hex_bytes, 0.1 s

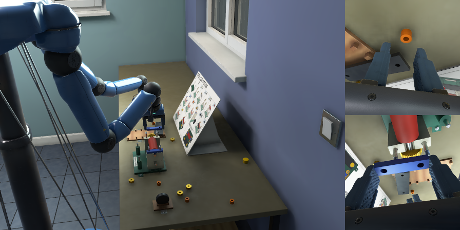R -111 708 1417, -3 94 33, -100 0 -10, 74. L -139 821 1755, 28 94 -20, 60 -1 80, 36. Base. Camera 868, -1 42 91, 100 3 0

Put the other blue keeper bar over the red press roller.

7FB82D8468097F77CE4EC8008008008008008009DE800800800
